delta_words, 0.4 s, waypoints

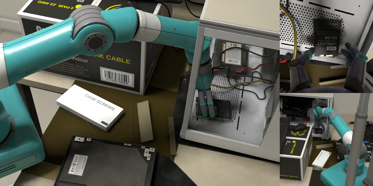R 206 784 721, 26 96 -6, -3 -5 -100, 67, tips 0 -34 121, 10 51 123, -10 43 123. Camera 846, 2 72 69, 100 -2 0

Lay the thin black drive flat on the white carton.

R right 4 up 1 near 2 tipaway 1 ccw 2 tipleft 1 open 12t500488501i500496500m500504500
